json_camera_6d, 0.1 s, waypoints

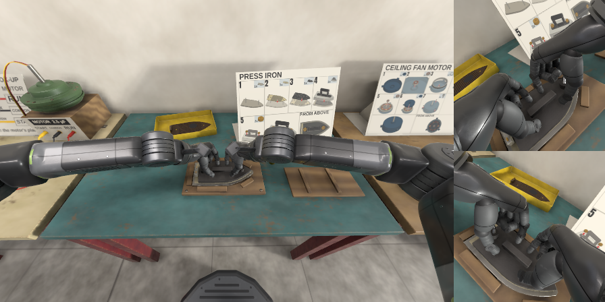R 10 56 532, -30 72 63, -33 -69 64, 21, tips 15 21 125, 15 71 125, 6 43 74, -10 41 66, -21 39 59. L -42 56 530, 35 69 63, -29 72 -63, 22, tips 14 -20 125, 16 -70 125, 6 -44 74, -10 -40 66, -21 -39 60. Base. Head 0 37. Camera 480, 0 -68 -73
{"right": {"position": [0.010, 0.056, 0.532], "rotation": [-0.895, 0.020, -0.446, -0.334, -0.694, 0.638], "gripper": 0.021, "thumb": [0.015, 0.021, 0.125], "index": [0.015, 0.071, 0.125], "middle": [0.006, 0.043, 0.074], "ring": [-0.010, 0.041, 0.066], "little": [-0.021, 0.039, 0.059]}, "left": {"position": [-0.042, 0.056, 0.530], "rotation": [0.890, -0.039, -0.455, -0.291, 0.720, -0.630], "gripper": 0.022, "thumb": [0.014, -0.020, 0.125], "index": [0.016, -0.070, 0.125], "middle": [0.006, -0.044, 0.074], "ring": [-0.010, -0.040, 0.066], "little": [-0.021, -0.039, 0.060]}, "base": [0.000, 0.000, 0.000], "head": [0.000, 0.649]}

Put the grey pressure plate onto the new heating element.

{"right": {"position": [0.013, 0.043, 0.520], "rotation": [-0.889, 0.031, -0.457, -0.348, -0.694, 0.630], "gripper": 0.021, "thumb": [0.015, 0.021, 0.124], "index": [0.015, 0.071, 0.125], "middle": [0.007, 0.043, 0.073], "ring": [-0.010, 0.041, 0.065], "little": [-0.020, 0.038, 0.059]}, "left": {"position": [-0.045, 0.045, 0.518], "rotation": [0.889, -0.037, -0.456, -0.291, 0.722, -0.627], "gripper": 0.020, "thumb": [0.013, -0.022, 0.125], "index": [0.015, -0.070, 0.125], "middle": [0.006, -0.044, 0.073], "ring": [-0.010, -0.041, 0.066], "little": [-0.021, -0.039, 0.060]}, "base": [0.000, 0.000, -0.001], "head": [0.000, 0.649]}
